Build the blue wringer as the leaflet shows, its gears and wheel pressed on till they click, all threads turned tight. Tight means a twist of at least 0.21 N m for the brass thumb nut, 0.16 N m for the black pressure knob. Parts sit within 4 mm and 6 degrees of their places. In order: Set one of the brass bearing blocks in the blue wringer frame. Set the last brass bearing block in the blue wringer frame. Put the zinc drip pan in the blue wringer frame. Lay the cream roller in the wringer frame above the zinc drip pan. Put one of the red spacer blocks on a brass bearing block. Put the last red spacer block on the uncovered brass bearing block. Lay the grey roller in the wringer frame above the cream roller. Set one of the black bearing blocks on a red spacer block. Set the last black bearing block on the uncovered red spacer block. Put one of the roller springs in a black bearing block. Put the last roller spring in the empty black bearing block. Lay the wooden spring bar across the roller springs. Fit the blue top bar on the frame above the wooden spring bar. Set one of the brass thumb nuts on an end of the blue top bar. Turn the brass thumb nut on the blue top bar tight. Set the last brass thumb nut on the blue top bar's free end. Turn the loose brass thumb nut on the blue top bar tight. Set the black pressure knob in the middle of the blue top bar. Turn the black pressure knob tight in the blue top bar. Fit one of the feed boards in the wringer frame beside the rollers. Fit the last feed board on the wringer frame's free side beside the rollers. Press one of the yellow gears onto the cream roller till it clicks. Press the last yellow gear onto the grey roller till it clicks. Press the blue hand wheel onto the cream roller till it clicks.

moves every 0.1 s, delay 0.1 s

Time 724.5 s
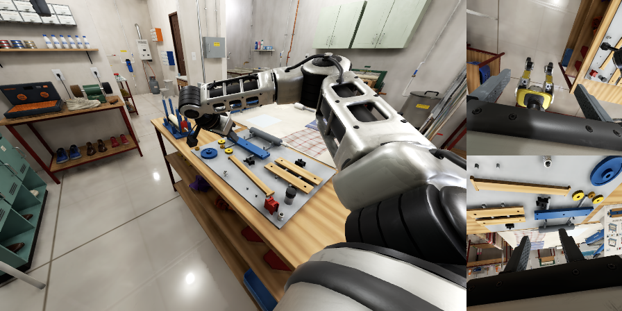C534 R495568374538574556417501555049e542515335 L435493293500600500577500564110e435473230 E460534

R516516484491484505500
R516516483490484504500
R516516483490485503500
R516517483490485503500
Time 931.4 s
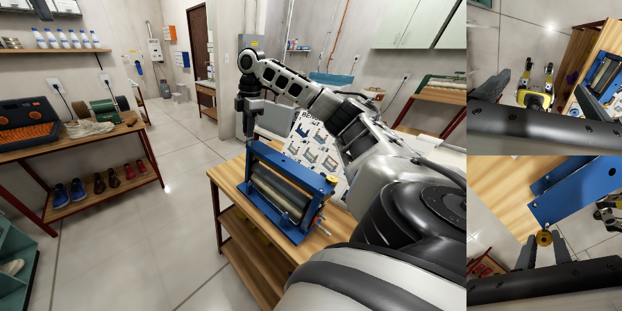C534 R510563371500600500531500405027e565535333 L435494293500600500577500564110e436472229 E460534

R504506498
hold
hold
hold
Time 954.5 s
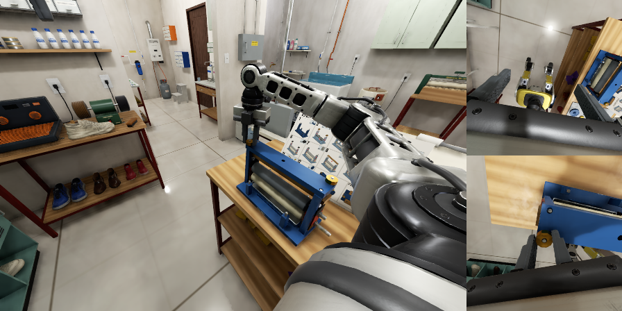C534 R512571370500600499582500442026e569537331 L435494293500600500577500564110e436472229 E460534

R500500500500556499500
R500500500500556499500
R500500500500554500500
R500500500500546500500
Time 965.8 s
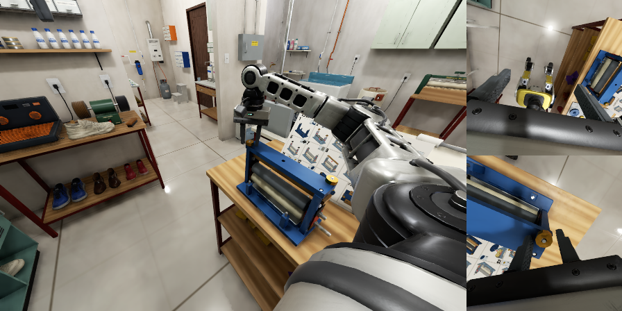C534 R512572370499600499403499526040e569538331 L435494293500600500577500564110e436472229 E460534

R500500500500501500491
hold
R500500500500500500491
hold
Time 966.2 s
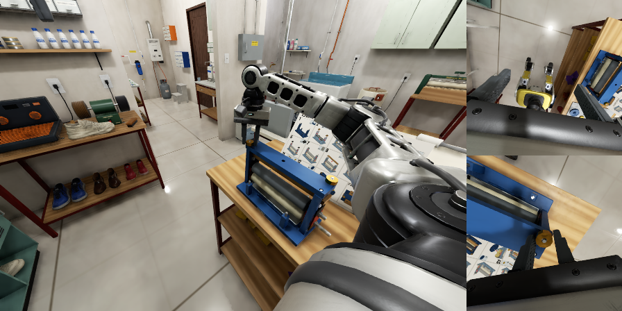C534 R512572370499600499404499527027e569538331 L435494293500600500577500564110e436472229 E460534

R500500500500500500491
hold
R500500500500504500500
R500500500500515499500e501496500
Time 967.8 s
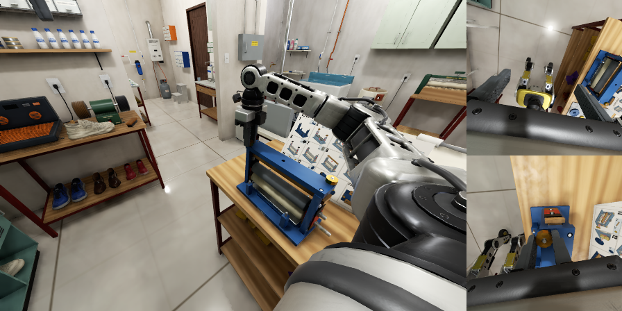C534 R512572370500600500575499566026e569537331 L435494293500600500577500564110e436472229 E460534

R500500500500557500500
R500500500500557500500
R500500500500557500500
R500500500500556500500e501497500
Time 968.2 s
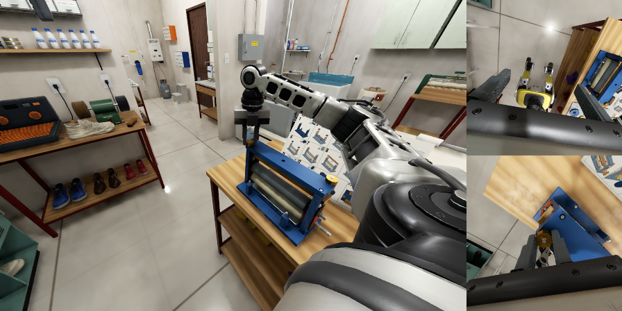C534 R512572370500600500599500489026e569538331 L435494293500600500577500564110e436472229 E460534

R500500500500552500500
R500500500500542500500
R500500500500533500500
R500500500500529500500
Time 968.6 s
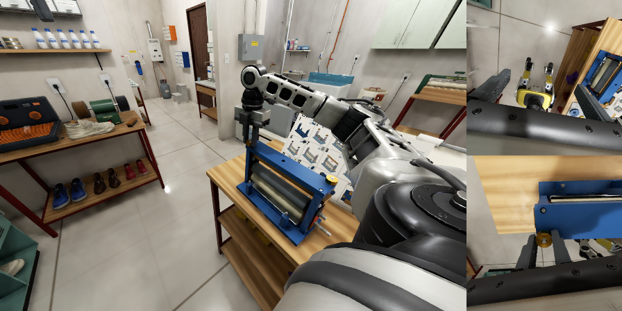C534 R512572370500600500570500429025e569538331 L436494293500600500577500564110e436472229 E460534

R500500500500529500500
R500500500500529500500
R500500500500529500500
R500500500500530499500
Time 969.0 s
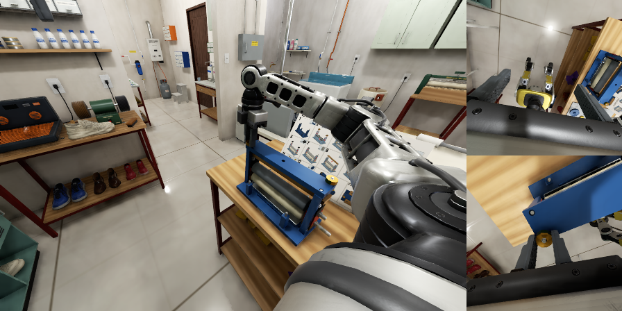C534 R512572370500600500538500407026e569538331 L435494293500600500577500564110e436472229 E460534

R501500500500526499500
R501500500500515500500
hold
R500500500
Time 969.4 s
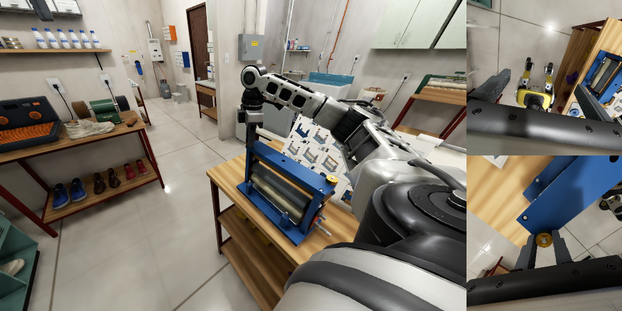C534 R512572370500600500511500401027e569538331 L435494293500600500577500564110e436472229 E460534

hold
R500500500500501500513
hold
hold
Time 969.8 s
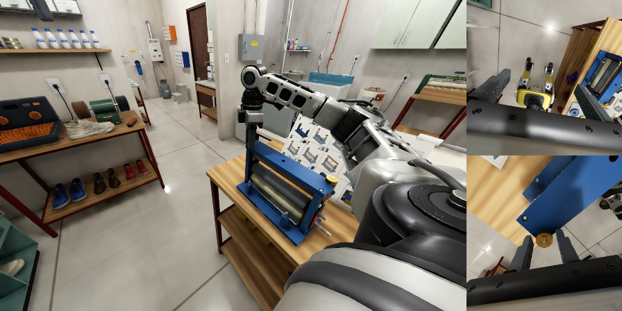C534 R512572370500600500511500401040e569538331 L435494293500600500577500564110e436472229 E460534

hold
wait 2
R500494500
R500486500
R500478500
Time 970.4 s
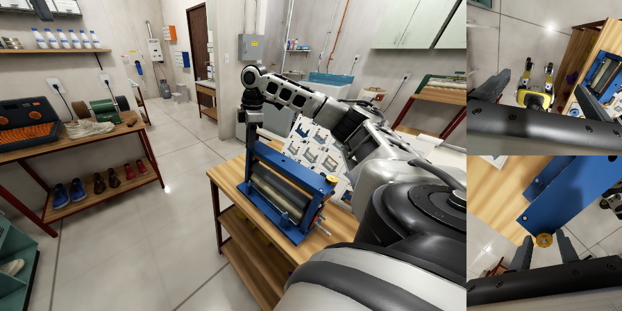C534 R512571370500600500510500401040e568538331 L435494293500600500577500564110e436472229 E460534

R500474500e495488502 Le500500500
R500477500e495486502
R500484500e497490501
R500492499e498496501
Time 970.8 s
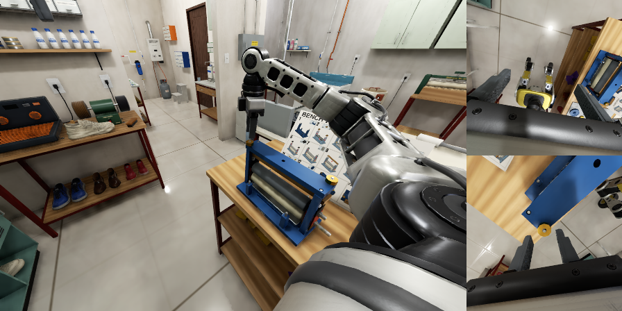C534 R512561370500600500510500401040e567534332 L435494293500600500577500564110e436472229 E460534

Re500499500
hold
hold
hold
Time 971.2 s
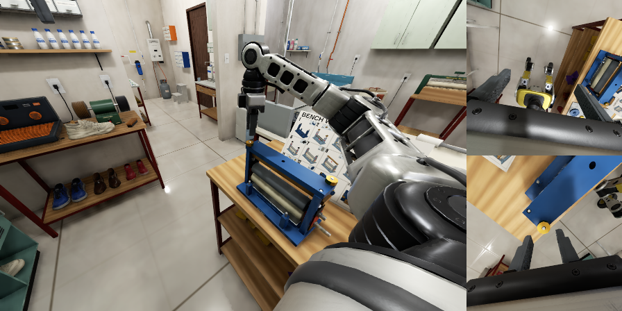C534 R512559370500600500510500401040e566533332 L436495293500600500577500564110e436472229 E460534

B497500500
B493500500
B488500500
B482500500
R500500500 B477500500
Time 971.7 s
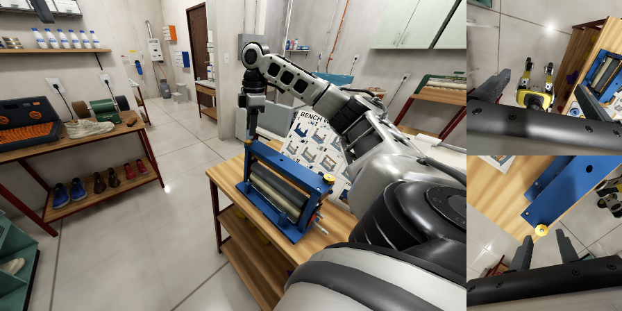C534 R512560370500600500510500401040e566533332 L435495293500600500577500564110e436472229 E460534

B472500500
B467500500
B462500500
B458500500
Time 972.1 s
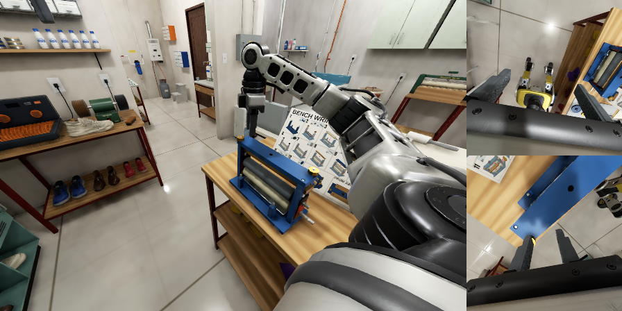C534 R512560370500600500510500401040e566533332 L435495293500600500577500564110e436472229 E460534

B454500500
B450500500
B446500499
B442500499
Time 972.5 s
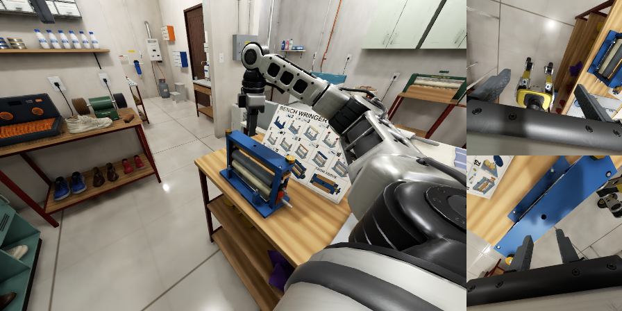C534 R512560370500600500510500401040e566533332 L435495293500600500577500564110e436472229 E460534

B439500500
B436500500
B433500500
B430500500
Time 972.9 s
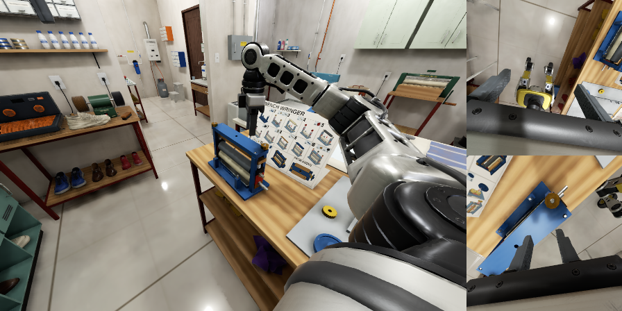C534 R512560370500600500510500401040e566533332 L436495293500600500577500564110e436472229 E460534

B429500500
B427500500
B426500500
B424500500
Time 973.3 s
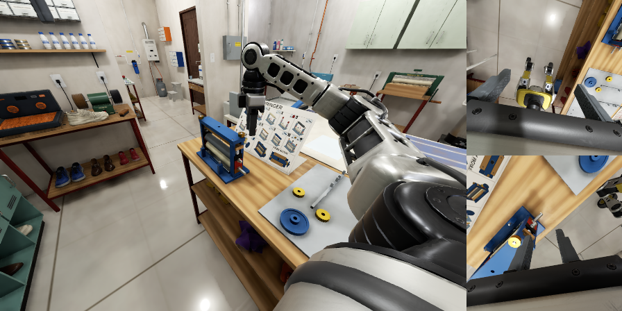C534 R512560370500600500510500401040e566533332 L436495293500600500577500564110e436472229 E460534

B424500499
B424500499
B424500500
B424500500
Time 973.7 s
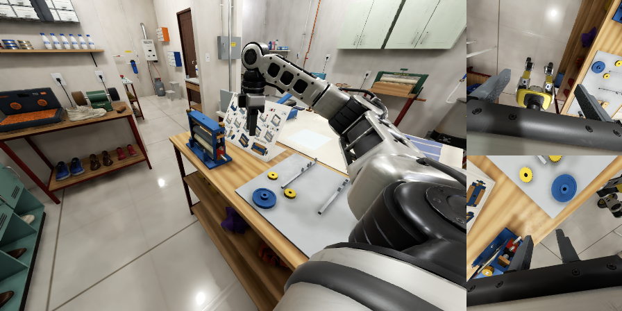C534 R512560370500600500510500401040e566533333 L435495293500600500577500564110e436472229 E460534

B425500500
B426500500
B428500500
B430500499
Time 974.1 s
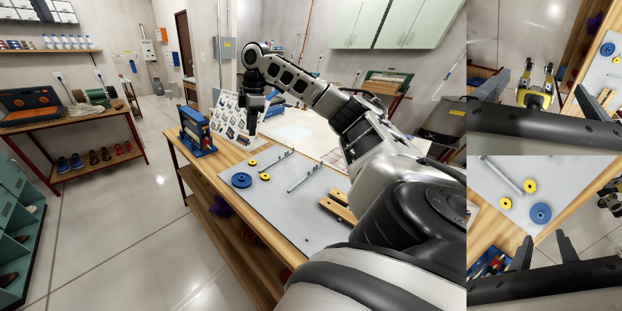C534 R512560370500600500510500401040e566533333 L435495293500600500577500564110e436472229 E460534

B432500499
B434500500
B437500500
B440500500
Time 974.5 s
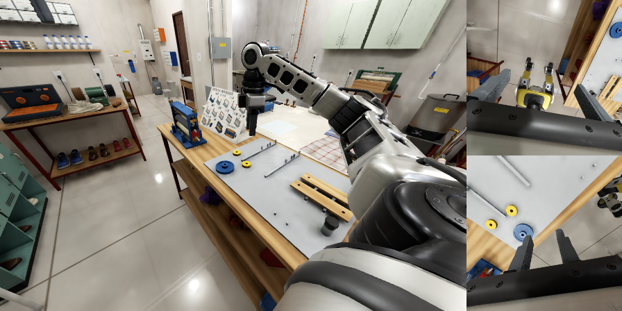C534 R512560370500600500510500401040e566533333 L435495293500600500577500564110e436472229 E460534

B444500500
B448500500
B452500500
B456500500
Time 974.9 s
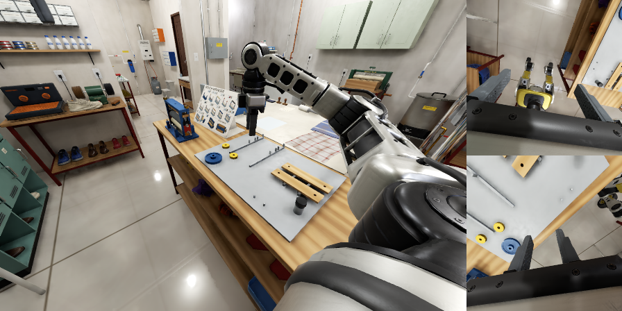C534 R512560370500600500510500401040e566533333 L435495293500600500577500564110e435472229 E460534

B460500500
B465500500
B469500500
B474500500
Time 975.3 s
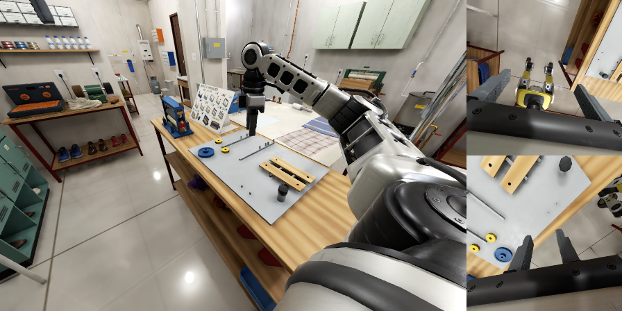C534 R512559370500600500510500401040e566533333 L435495293500600500577500564110e435472229 E460534

B480500500
B485500500
B490500500
B495500500
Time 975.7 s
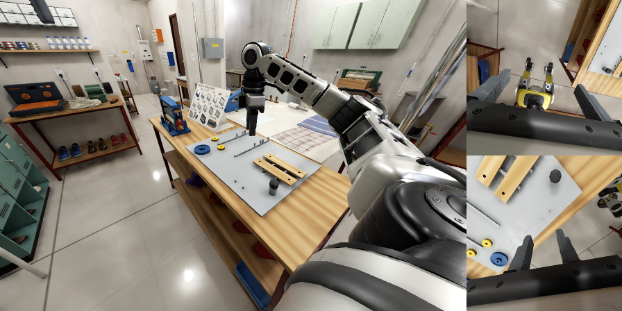C534 R512560370500600500510500401040e566533333 L435495293500600500577500564110e436472229 E460534

hold
hold
hold
hold
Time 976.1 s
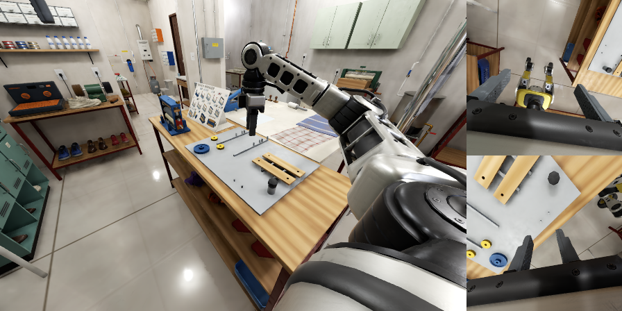C534 R512560370500600500510500401040e566533332 L435495293500600500577500564110e436472229 E460534

R504506498500499500517
R509514496500498500500
R515525493500497500500
R520533491500495500500
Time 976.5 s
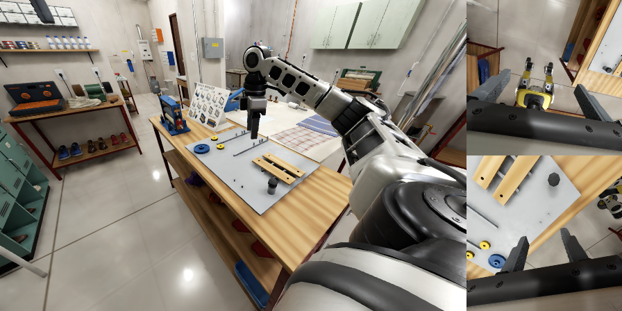C534 R513562369500600500512500401057e569534331 L435495293500600500577500564110e436472229 E460534

R524538490500494500500
R525541489500494500500
R526542488500494500500
R525541488500494500500
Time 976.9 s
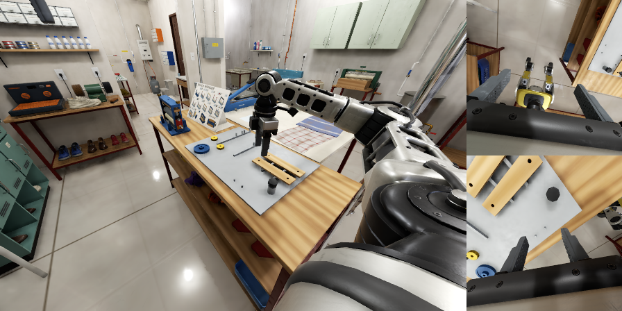C534 R523578365500600500519500402057e581537324 L435495293500600500577500564110e436472229 E460534

R524538490500495500500
R522535491500496500500
R516527493500497500500
R510517495500497500500
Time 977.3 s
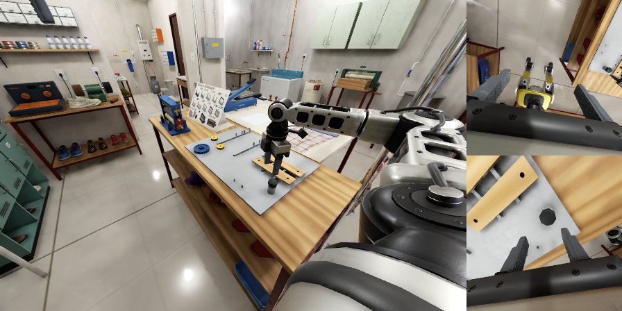C534 R533595361500600500527500404057e590536317 L435495293500600500577500564110e436472229 E460534

R505508497
hold
R500500500
hold
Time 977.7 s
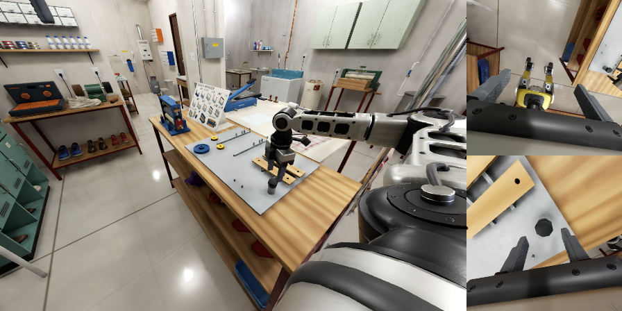C534 R536599359500600500529500404057e592535315 L435495293500600500577500564110e436472229 E460534

R500501500
R500506500
R500513501
R500517501
R500517501
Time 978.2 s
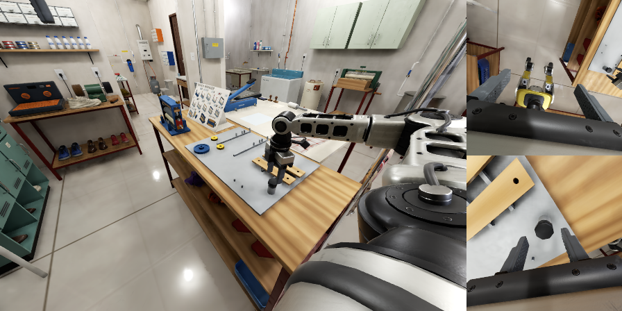C534 R536603359500600500529500404057e592536315 L435495293500600500577500564110e436472229 E460534

R500514500
R500511500
R500510500
R500509500
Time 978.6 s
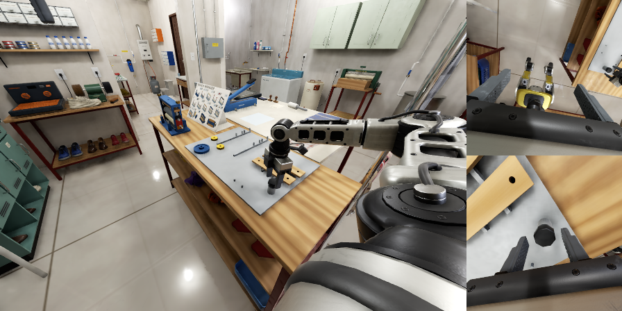C534 R536609359500600500529500404057e591537316 L435495293500600500577500564110e436472229 E460534

R500505500
hold
hold
R500500500500500501493
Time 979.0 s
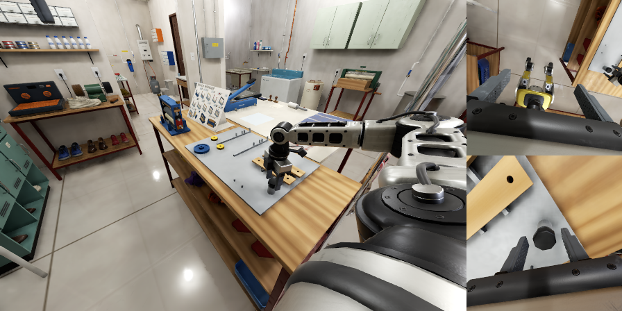C534 R536610359500600500529500404057e591537316 L435495293500600500577500564110e436472229 E460534

hold
R500500500500500500493
hold
R500500500500500500493
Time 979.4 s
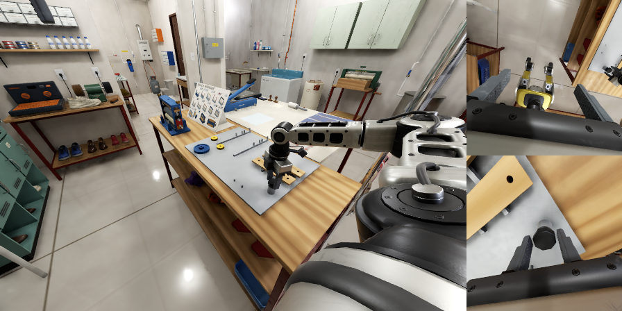C534 R536610359500600500529500404043e591537316 L435495293500600500577500564110e436472229 E460534

hold
R500500500500500500493
hold
R500498500500500500493
R500492500500500500504
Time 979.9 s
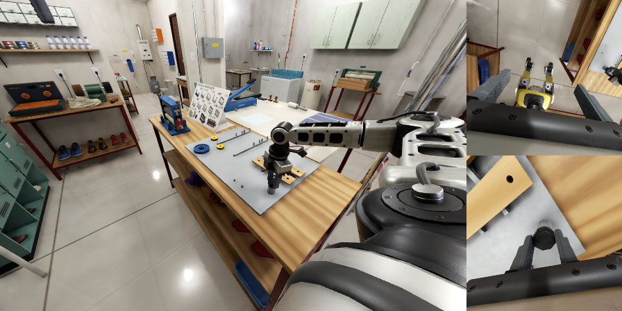C534 R536611359500600500529500404036e591537316 L435495293500600500577500564110e436472229 E460534

R500484500
R500474500
R499465500
R496457503500498500500
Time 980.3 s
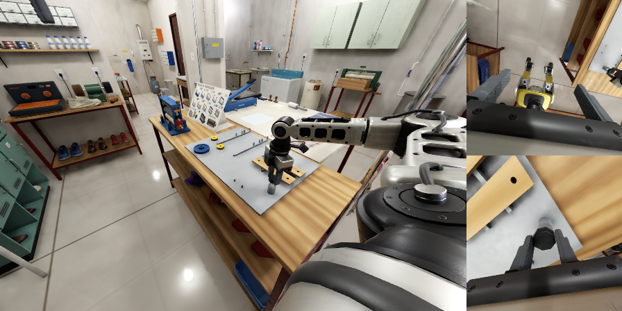C534 R536604359500600500529500404036e592536315 L435495293500600500577500564110e436472229 E460534

R492453506500495500500
R483458512499489500500
R476465517499485500500
R472469520500483500500e470503525
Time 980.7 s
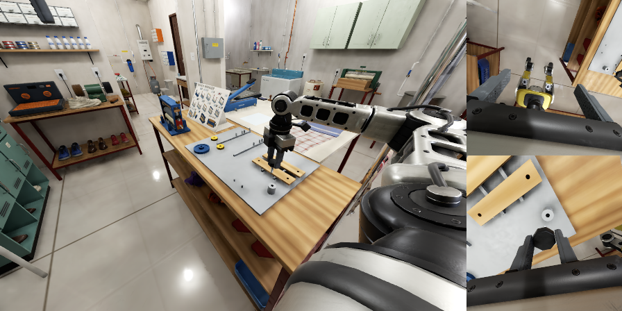C534 R532586362499600500537500407036e589536318 L435495293500600500577500564110e436472229 E460534

R472470520501482500500e468499523 Le500500500
R472471519501482500500
R473471520500482500500
R472470520500482500500
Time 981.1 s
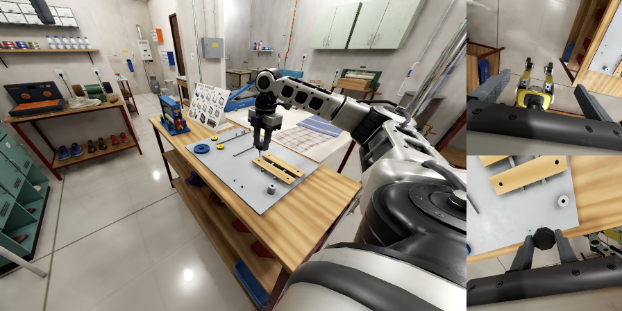C534 R520573371499600500560500420036e576537328 L435495293500600500577500564110e436472229 E460534

R473470520500483500500
R474472518500484500500e465482511
R477476516501485500500e470476508
R483481512501488500500e478480504
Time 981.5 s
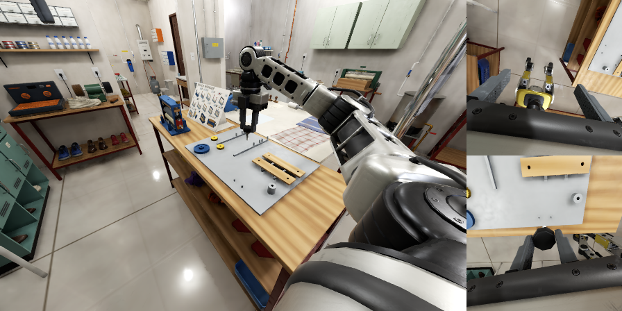C534 R509560379500600499578499437036e559532335 L435495293500600500577500564110e436472229 E460534

R489487509501492500500e483485503
R494494505e493491500
hold
hold
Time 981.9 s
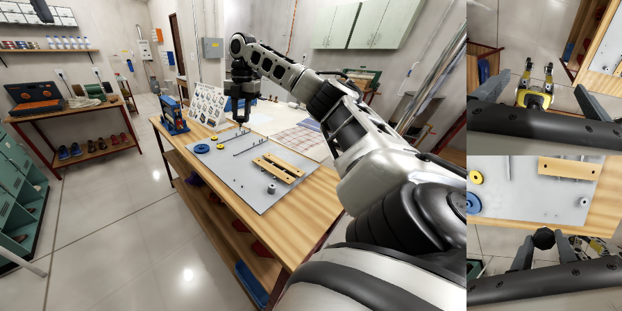C534 R503554383500600500585500448036e552525336 L435495293500600500577500564110e436472229 E460534

hold
hold
hold
B503500500
B509500500
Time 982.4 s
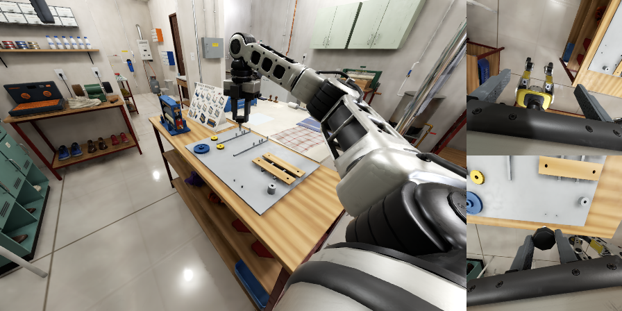C534 R503554383500600500585500448036e552525336 L436495293500600500577500564110e436472229 E460534

B516500500
R499501501 B522500500
B528500500
B534500500
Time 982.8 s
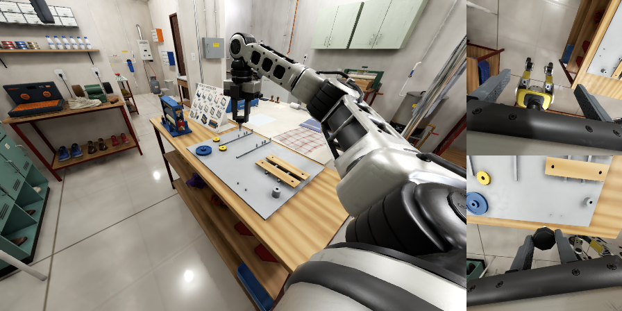C534 R503554383500600500585500448036e553525335 L435495293500600500577500564110e437472228 E460534

B539500499
B544500499
B550500500
B555500500
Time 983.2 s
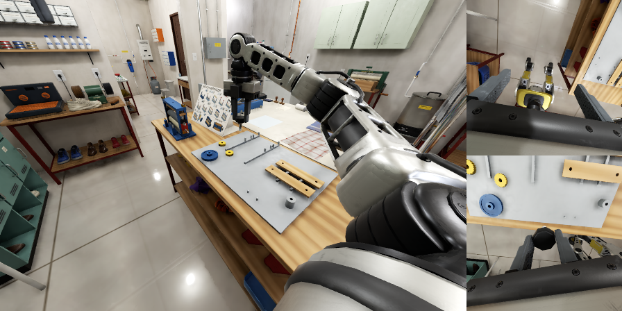C534 R503554383500600500585500448036e554525334 L435495293500600500577500564110e437472227 E460534

B558500499
B562500499
B566500500
B569500500
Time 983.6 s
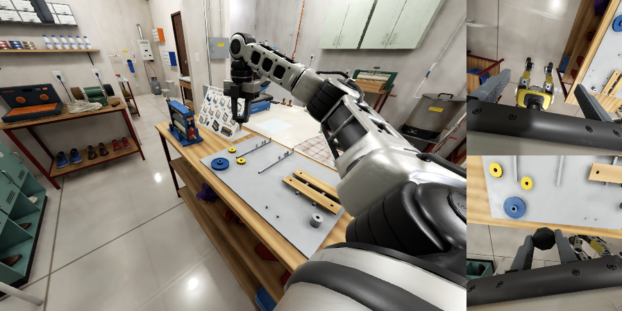C534 R503554383500600500585500448036e554525333 L435495293500600500577500564110e438472226 E460534

B571500499
B572500499
B573500499
B575500500
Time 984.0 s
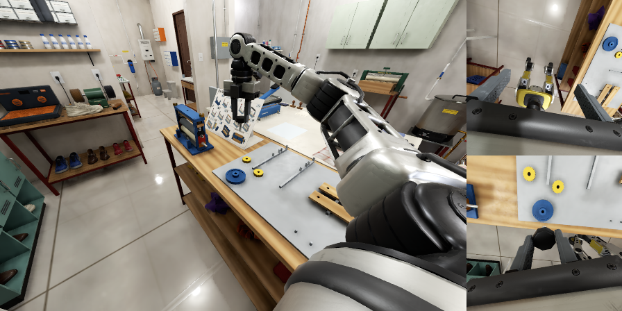C534 R503554383500600500585500448036e555525333 L435495293500600500577500564110e438472226 E460534

B575500500
B575500499
B574500499
B572500499
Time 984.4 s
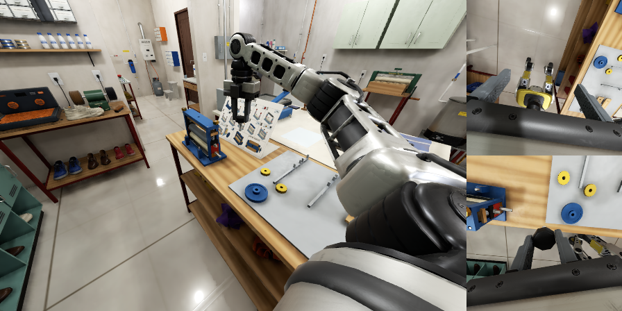C534 R503554383500600500585500448036e555525333 L435495293500600500577500564110e438472226 E460534

B570500500
B568500500
B565500499
B561500499
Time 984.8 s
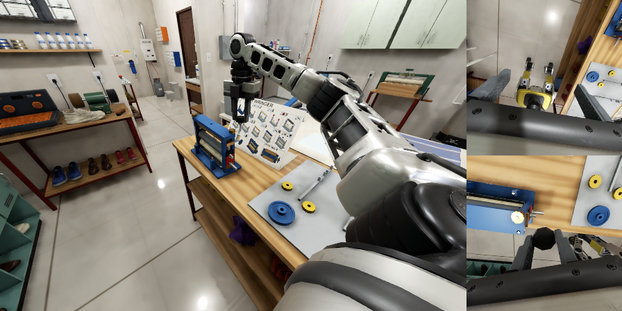C534 R503554383500600500585500448036e554525333 L435495293500600500577500564110e438472226 E460534

B557500499
B553500500
B548500500
B543500500
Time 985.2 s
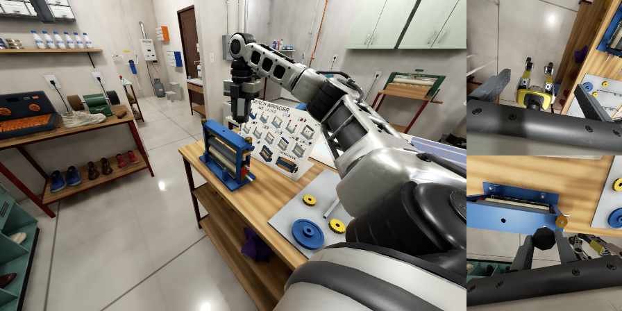C534 R503554383500600500585500448036e554525334 L436495293500600500577500564110e437472227 E460534

B538500499
B532500500
B526500500
B520500500
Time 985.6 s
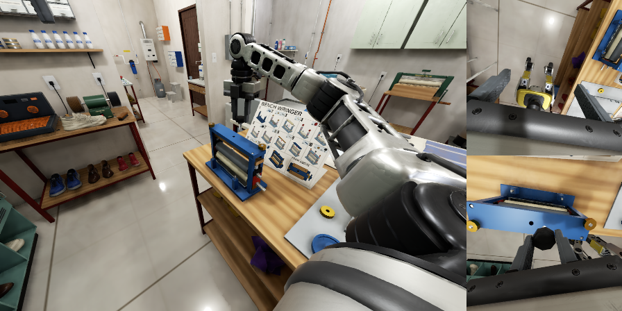C534 R503554383500600500585500448036e553525335 L436495293500600500577500564110e437472227 E460534

B513500500
B507500500
hold
hold
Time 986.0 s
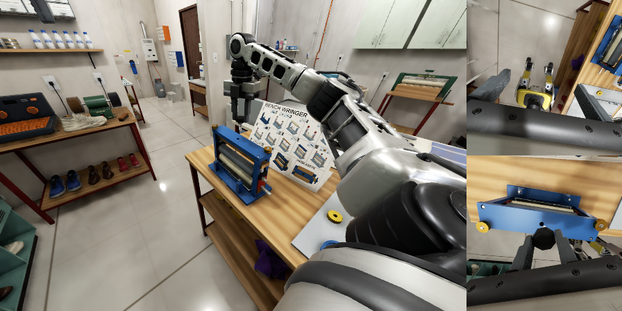C534 R503554383500600500585500448036e552525336 L436495293500600500577500564110e436472228 E460534

hold
hold
hold
R499505500
R497509500500499500500
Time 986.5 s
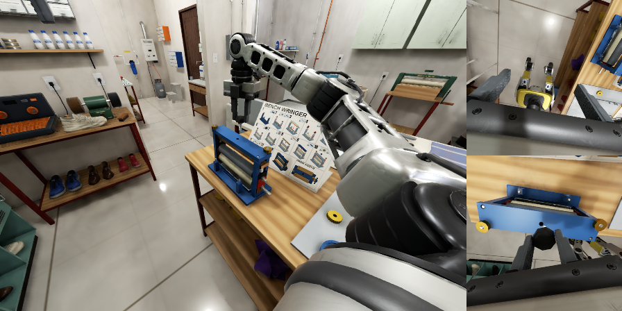C534 R503554383500600500585500448036e552525336 L436495293500600500577500564110e436472229 E460534

R496513501
R496514501
R496513501499499500500
R497510500
